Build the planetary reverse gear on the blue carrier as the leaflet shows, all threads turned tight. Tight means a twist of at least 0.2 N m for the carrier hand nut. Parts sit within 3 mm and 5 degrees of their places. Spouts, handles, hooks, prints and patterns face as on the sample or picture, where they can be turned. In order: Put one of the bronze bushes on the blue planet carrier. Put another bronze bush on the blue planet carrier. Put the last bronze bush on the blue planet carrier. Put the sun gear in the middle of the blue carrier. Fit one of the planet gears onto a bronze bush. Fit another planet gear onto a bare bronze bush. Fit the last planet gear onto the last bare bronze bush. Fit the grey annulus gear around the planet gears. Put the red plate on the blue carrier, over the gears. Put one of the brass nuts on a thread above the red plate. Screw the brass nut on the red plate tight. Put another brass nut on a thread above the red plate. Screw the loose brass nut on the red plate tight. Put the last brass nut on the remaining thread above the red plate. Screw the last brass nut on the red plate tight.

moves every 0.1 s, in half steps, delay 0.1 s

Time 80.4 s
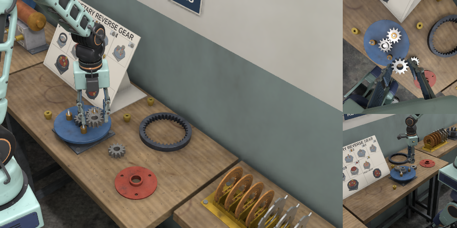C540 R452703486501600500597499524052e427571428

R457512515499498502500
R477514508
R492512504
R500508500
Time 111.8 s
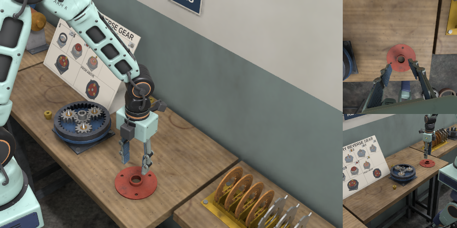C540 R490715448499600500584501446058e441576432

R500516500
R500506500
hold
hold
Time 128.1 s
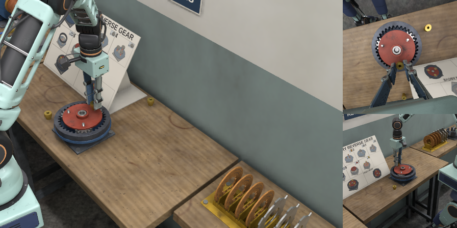C540 R452706508500600500444499583025e447581439

R500500500498618499500
R501500498498618499500
R501500498498620499500
R501500498498618499500
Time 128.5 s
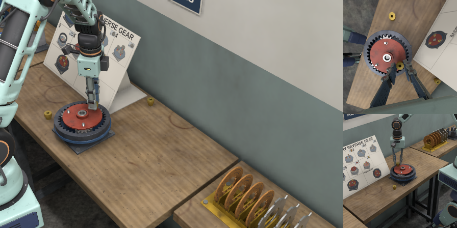C540 R452706508500600500529500596025e440579441

R501500498498620499500
R501500498498620499500
R501500498498620499500
R501500498500620500500
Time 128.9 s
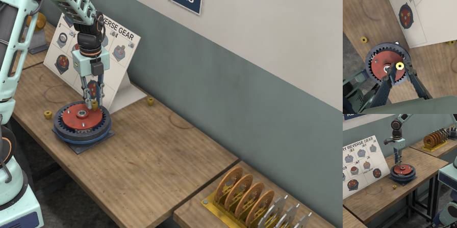C540 R452706508500600500593500537025e434579443

R501500498500620500500
R501500498498618499500
R501500498498618499500
R501500498500618500500
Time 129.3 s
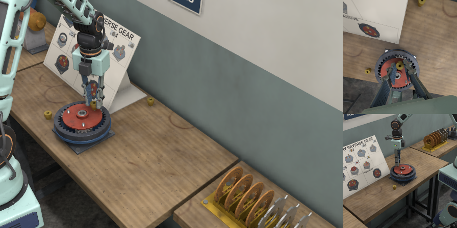C540 R452706508500600500587500450025e429578446

R498500499500620500500
R498500499500620500500
R500500500500620500500e468502513
R500500500500620500500
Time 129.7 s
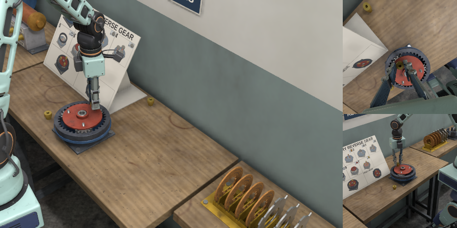C540 R452706508500600500515500401025e423579448

R500500500500618500500
R500500500500618500500
R500502500501612498510
R500502500501570498509
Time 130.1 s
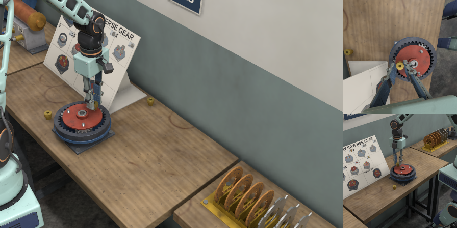C540 R452706508500600500433500426027e417579451

R500500500500524500500
hold
R500500500500492500500
R500500500500450500500
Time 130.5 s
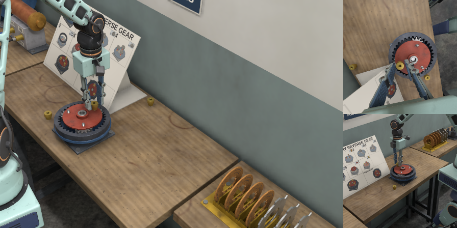C540 R452706508500600500427500432034e416579451

R500500500500404500500
R500500500500384500500
R500500500500382500500
R500500500500380500500
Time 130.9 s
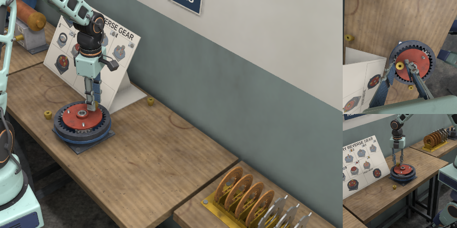C540 R452706508500600500497500400034e422579449

R500500500500380500500
R498500499500382500500
R498500499500382500500
R500500500498380499500
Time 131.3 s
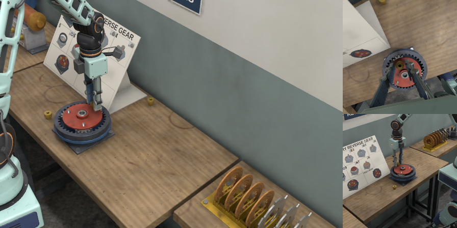C540 R452706508500600501577500436034e428578446

R500500500498382499500
R500500500499384502500
R501500498499382502500
R502500501500380500500
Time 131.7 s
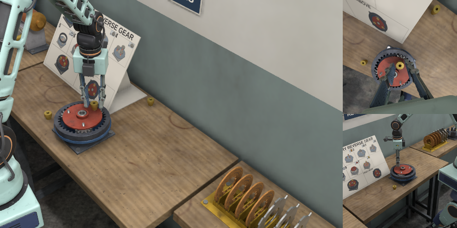C540 R452706508500600500598500519034e434579444

R500500500500380500500
R500500500500382500500
R500502500500382500500
R500502500499382502500e525504493
